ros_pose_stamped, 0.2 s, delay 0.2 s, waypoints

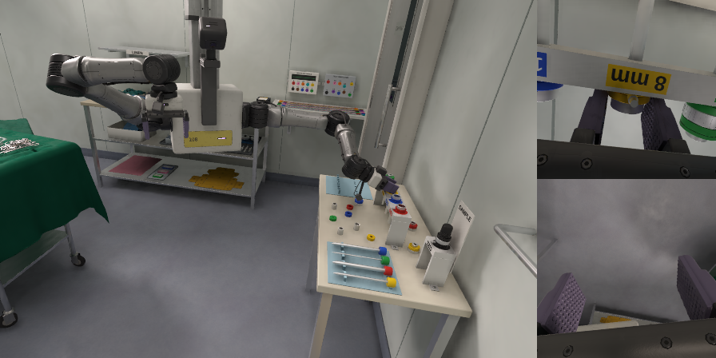R 485 -182 1184, 0 0 -100, 0 -100 0, 94. L 526 651 949, 44 82 -36, -88 47 0, 36. Base. Camera 1377 -204 1464, -84 33 -43, 33 94 7
right_pose: {position: {x: 0.4850, y: -0.1818, z: 1.1841}, orientation: {x: 1.000, y: 0.000, z: 0.000, w: 0.000}}
right_gripper: {position: 0.0940}
left_pose: {position: {x: 0.5260, y: 0.6511, z: 0.9489}, orientation: {x: -0.424, y: 0.706, z: 0.292, w: 0.487}}
left_gripper: {position: 0.0357}
base: {forward: 0.0000, left: 0.0000, turn_left: 0.000}

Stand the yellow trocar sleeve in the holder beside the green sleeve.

right_pose: {position: {x: 0.4852, y: -0.1817, z: 1.1841}, orientation: {x: 1.000, y: 0.000, z: 0.000, w: 0.000}}
left_pose: {position: {x: 0.5261, y: 0.6512, z: 0.9479}, orientation: {x: -0.425, y: 0.707, z: 0.291, w: 0.485}}
left_gripper: {position: 0.0457}
base: {forward: -0.0001, left: 0.0000, turn_left: -0.001}
